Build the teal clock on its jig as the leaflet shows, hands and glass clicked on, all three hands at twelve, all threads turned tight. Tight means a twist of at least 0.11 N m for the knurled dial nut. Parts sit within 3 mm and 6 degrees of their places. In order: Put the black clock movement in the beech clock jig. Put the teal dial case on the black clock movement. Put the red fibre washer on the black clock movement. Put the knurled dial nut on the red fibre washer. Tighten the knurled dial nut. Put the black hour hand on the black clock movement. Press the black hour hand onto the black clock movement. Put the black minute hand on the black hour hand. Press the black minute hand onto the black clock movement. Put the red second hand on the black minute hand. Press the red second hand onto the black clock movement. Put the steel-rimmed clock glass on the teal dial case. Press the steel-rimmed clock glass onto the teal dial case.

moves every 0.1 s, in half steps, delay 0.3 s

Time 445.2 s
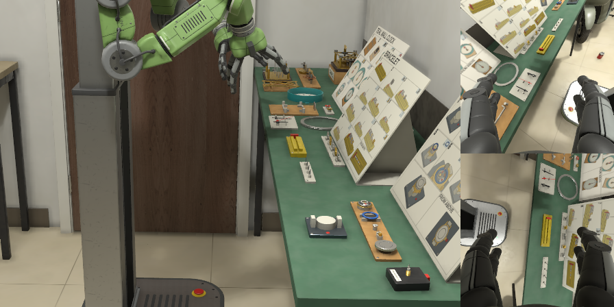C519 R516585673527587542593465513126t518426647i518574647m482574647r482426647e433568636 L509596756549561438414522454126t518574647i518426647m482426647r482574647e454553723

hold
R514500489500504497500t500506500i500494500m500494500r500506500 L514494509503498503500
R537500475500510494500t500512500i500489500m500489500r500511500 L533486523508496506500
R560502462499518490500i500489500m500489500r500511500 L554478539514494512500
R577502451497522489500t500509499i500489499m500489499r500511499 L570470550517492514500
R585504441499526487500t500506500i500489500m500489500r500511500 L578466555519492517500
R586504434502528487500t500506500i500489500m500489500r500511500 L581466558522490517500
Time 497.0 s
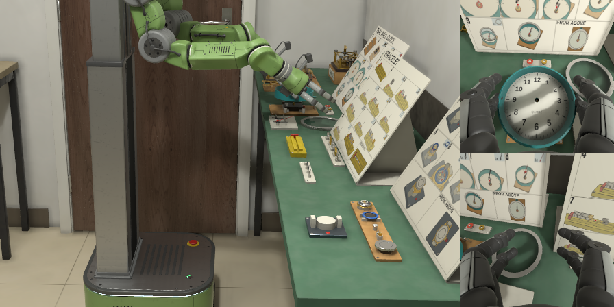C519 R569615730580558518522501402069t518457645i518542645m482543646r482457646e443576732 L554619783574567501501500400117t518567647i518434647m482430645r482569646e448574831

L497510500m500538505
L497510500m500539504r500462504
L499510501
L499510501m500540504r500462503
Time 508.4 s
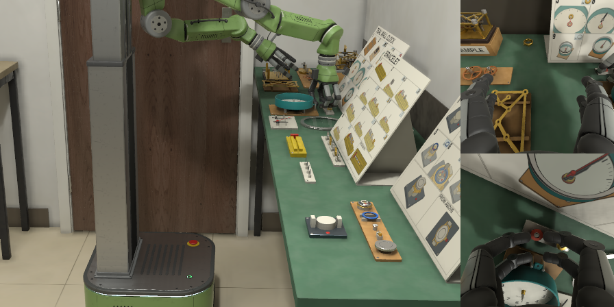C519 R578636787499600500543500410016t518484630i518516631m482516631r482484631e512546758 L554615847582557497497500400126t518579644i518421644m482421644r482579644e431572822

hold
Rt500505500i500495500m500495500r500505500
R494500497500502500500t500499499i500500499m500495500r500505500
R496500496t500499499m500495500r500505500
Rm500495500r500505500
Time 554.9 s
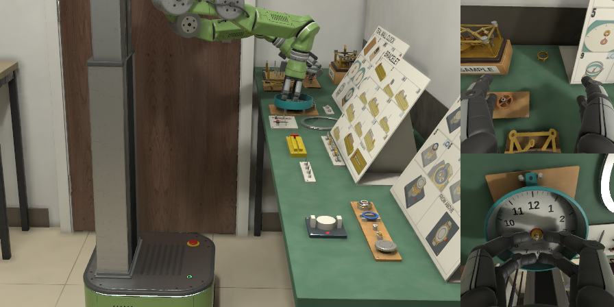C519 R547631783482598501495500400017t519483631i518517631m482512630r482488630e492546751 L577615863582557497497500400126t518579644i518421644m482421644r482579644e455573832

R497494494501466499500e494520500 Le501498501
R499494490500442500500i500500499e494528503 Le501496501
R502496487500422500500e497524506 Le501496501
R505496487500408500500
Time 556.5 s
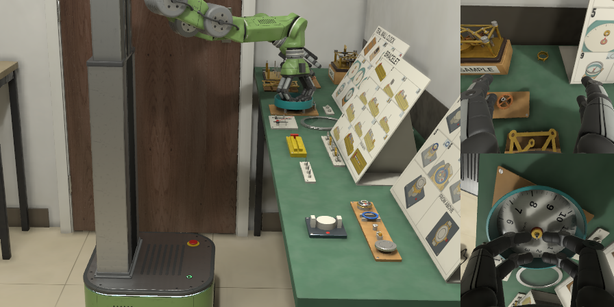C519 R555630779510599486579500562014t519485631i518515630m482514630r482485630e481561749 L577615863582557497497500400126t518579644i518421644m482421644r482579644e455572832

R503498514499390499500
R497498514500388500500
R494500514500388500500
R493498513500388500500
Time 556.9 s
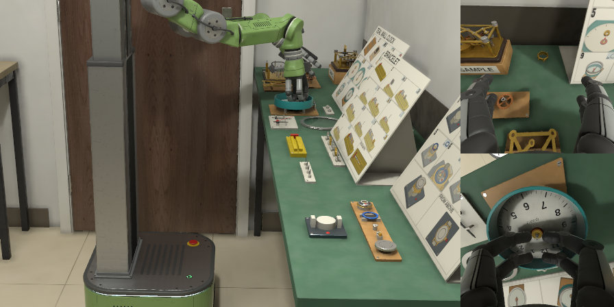C519 R556630783517598500499500600014t519485631i518515630m482514630r482485630e478564746 L577615863582557497497500400126t518579644i518421644m482421644r482579644e455572832

R488498511500388500500
R486500508500392500500
R487502507501402499500
R489502503501428499500
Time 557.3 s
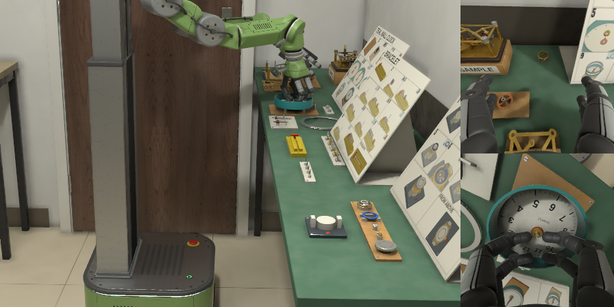C519 R555630787512599512427500568014t519485631i518515630m482514630r482485630e478566745 L577615863582557497497500400126t518579644i518421644m482421644r482579644e455572832

R493502501500466500500
Rt500505499i500495500m500495500r500505500
hold
R499498499500500500500t500505500r500505500
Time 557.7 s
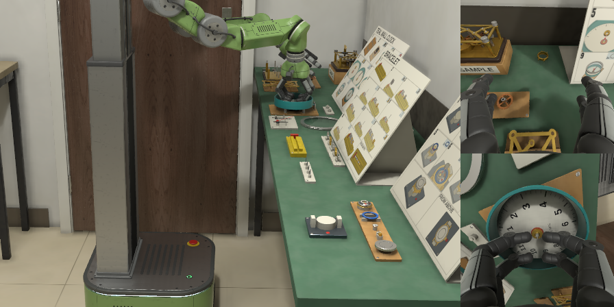C519 R553631788505598517403500524014t519485631i518515630m482514630r482485630e480566744 L577615863582557497497500400126t518579644i518421644m482421644r482579644e455572832

Rt500499500i500500499m500495500r500505500
Ri500500499m500495500r500505500
Rr500505500
Rt500503498i500496498m500497498r500503498
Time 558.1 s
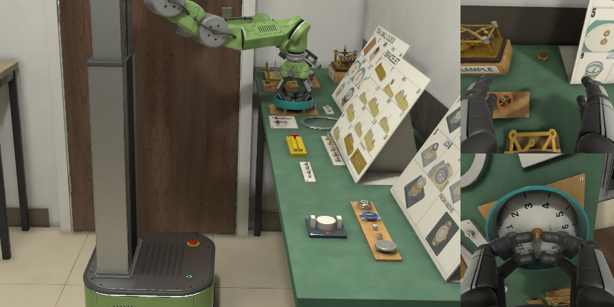C519 R553631788504599517403500523010t519488632i518513631m482510630r482490630e480566745 L577615863582557497497500400126t518579644i518421644m482421644r482579644e455572832

Rt500509495i500487494m500490493r500511493
Rt500514492i500480488m500483487r500517487
Rt500516490i500477485m500481486r500519485
R500498497500512500500
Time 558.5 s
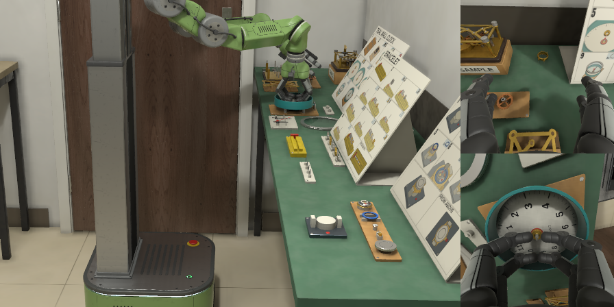C519 R553631788504599517403500523010t519487631i518513631m482506629r482494630e480566745 L577615863582557497497500400126t518579644i518421644m482421644r482579644e455572832

R503500497500534500500i500476484
R506500494500558500500r500519487
R507500493500578500500
R507500490501592499500
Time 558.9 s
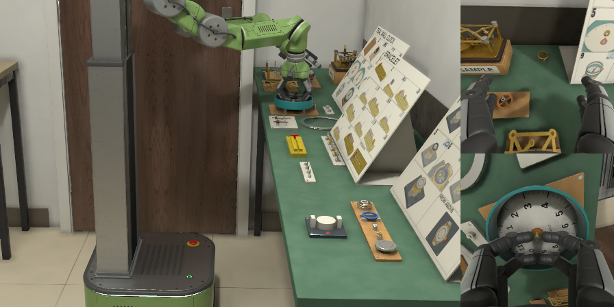C519 R553631788506599516406500533009t519488631i518513631m482505629r482495629e480566745 L577615863582557497497500400126t518579644i518421644m482421644r482579644e455572832

R507500487501604499500
R505500485500610500500
R503500483500612500500
R500500483500612500500
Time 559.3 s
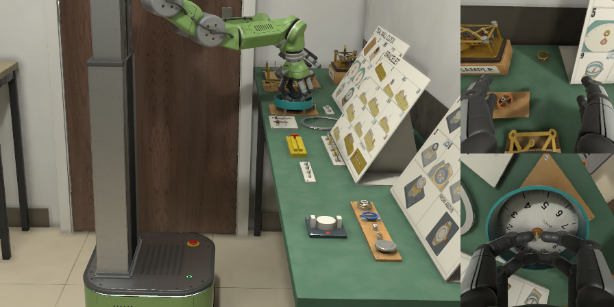C519 R556631786515598510445500583009t519488631i518513631m482505629r482495629e478565745 L577615863582557497497500400126t518579644i518421644m482421644r482579644e455572832

R496500482500612500500
R493500481500612500500
R490500484500612500500
R488500487500614500500
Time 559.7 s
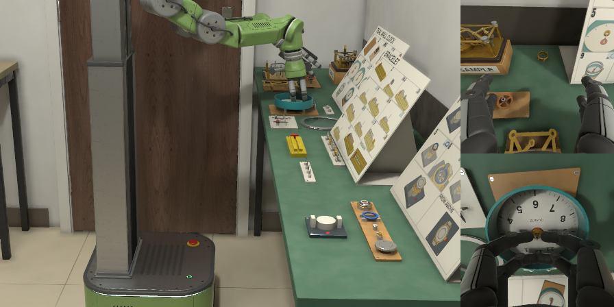C519 R556631782517598496523500597009t519488631i518513631m482505629r482495629e479563747 L577615863582557497497500400126t518579644i518421644m482421644r482579644e455572832

R486500488501614499500
R485500490501606499500
R486500494500592500500
R487500495500580500500
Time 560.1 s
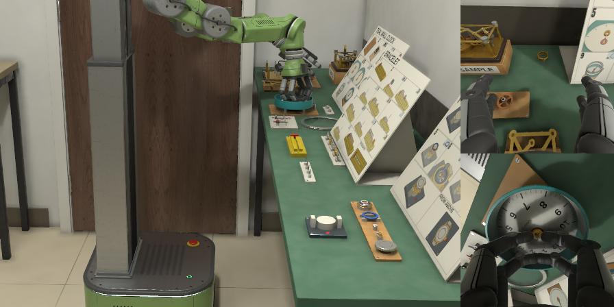C519 R554631779509598485586500550009t519488631i518513631m482505629r482495629e482558750 L577615863582557497497500400126t518579644i518421644m482421644r482579644e455572832

R486502497500578500500
R486502500500578500500
R487502501500578500500
R489502503500578500500
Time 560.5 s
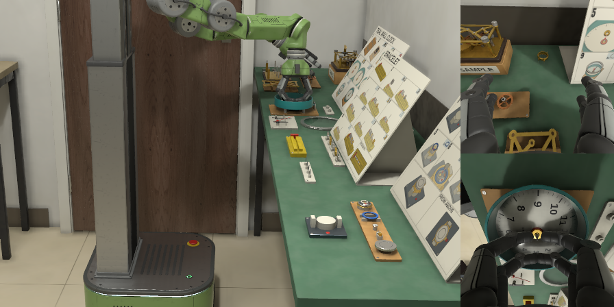C519 R551631779497598483599500484010t519487632i518514631m482505629r482495629e486554751 L577615863582557497497500400126t518579644i518421644m482421644r482579644e455572832

R489502503500578500500
R489502505500578500500
R490502507500576500500
R491502508500578500500
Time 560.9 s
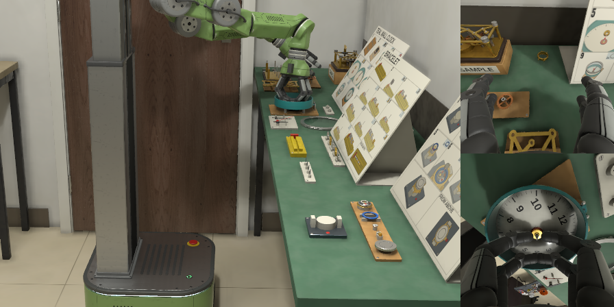C519 R549631779489598486580500440010t519487632i518513631m482505629r482495629e490550752 L577615863582557497497500400126t518579644i518421644m482421644r482579644e455572832

R493502507500578500500
R496502510500578500500
R498504510500578500500
R498502507500562500500
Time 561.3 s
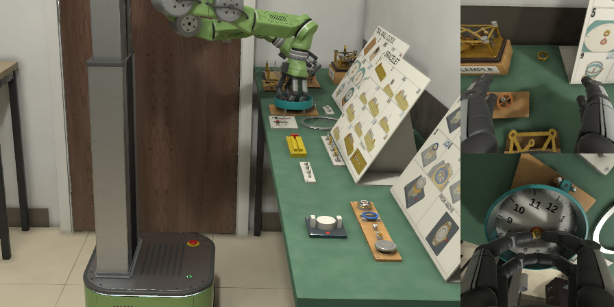C519 R547631781484598494536500407010t519487632i518513632m482505629r482495629e491547752 L577615862582557497497500400126t518579644i518421644m482421644r482579644e455572832

R497502503500532500500
hold
hold
Rt500513492i500481488m500485491r500514490
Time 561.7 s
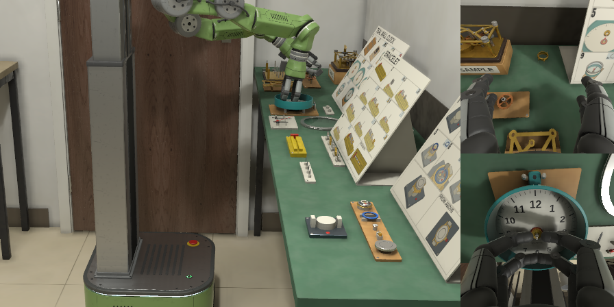C519 R547631783483598500496500400010t519487632i518513631m482505629r482495629e492545751 L577615863582557497497500400126t518579644i518421644m482421644r482579644e455572832

R499500499t500505497i500493496m500494497r500505497
Rt500499500i500500501m500500501r500500501e499508499
Rt500498500i500501500m500501500r500499500
Rt500497500i500502500m500502500r500499500
Rt500497500i500503500m500502499r500498499
Rt500497500i500504500m500506500r500494500
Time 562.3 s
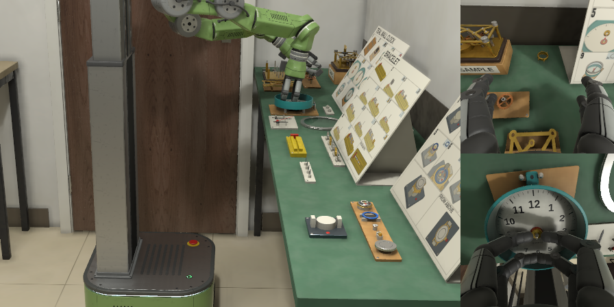C519 R547631783483598501495500400010t519487631i518513632m482506630r482494630e491546751 L577615863582557497497500400126t518579644i518421644m482421644r482579644e455573832

Rt500500499i500501499m500506500r500493500
Rm500506501
R497494497 Le501486501
R496474493i500499500e492492494
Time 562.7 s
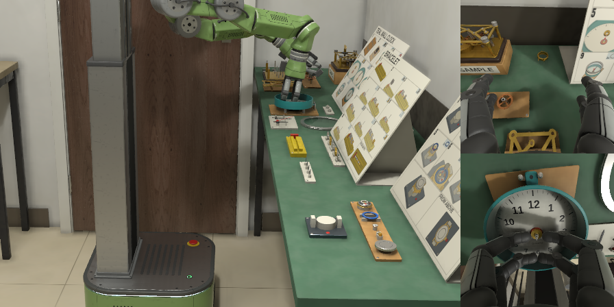C519 R547631783482598501495500400017t519483631i518516632m482510629r482490630e491546751 L577615863582557497497500400126t518579644i518421644m482421644r482579644e455573832

R495454483500500497500t500502500i500498500m500500501r500500501e478502485
R481458452500498494500e454514467
R471472420500498492500e437516452
R462490400500498492500
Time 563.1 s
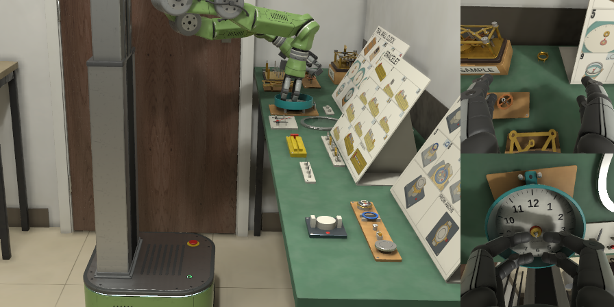C519 R546627782483599501495500400015t519485631i518515631m482514630r482486630e489546749 L577615863582557497497500400126t518579644i518421644m482421644r482579644e455571832

R461498396500498492500
R463502395499496490500e423524455
R465502397499498490500e424530462 Le500506500
R465504406497498491500
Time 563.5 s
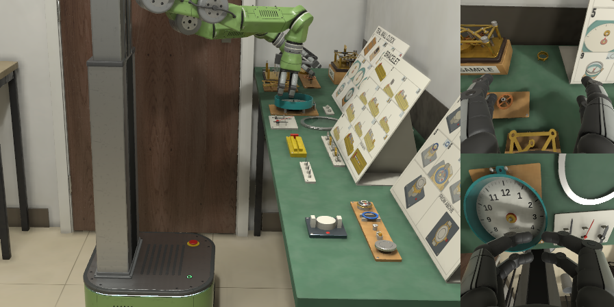C519 R540623764490599501496501400012t519486631i518514631m482514631r482486631e474549739 L577615862582557497496500400126t518579644i518421644m482421644r482579644e456571832

R466506413497498491500
R473514426499498493500
R477520442500498494500
R487526463
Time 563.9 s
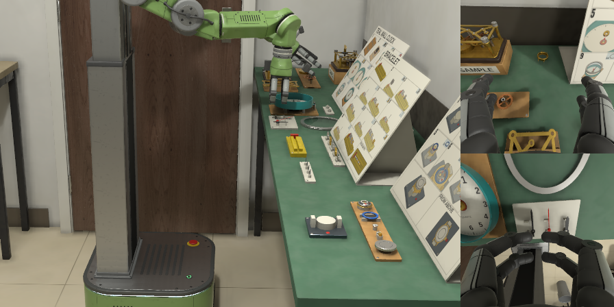C519 R534624746496600501498501400012t519486631i518514631m482514631r482486631e459553732 L577615862582557497497500400126t518579644i518421644m482421644r482579644e456571832

R495528483
R497520494497500500500
hold
hold
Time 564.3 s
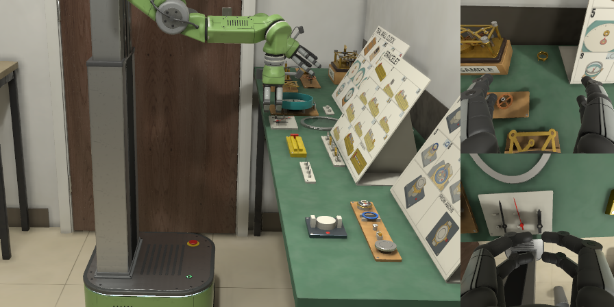C519 R530628735500600501499501400012t519486631i518514631m482514631r482486631e454555731 L577615862582557497497500400126t518579644i518421644m482421644r482579644e456571832

Re494514500
Re494514500
hold
hold
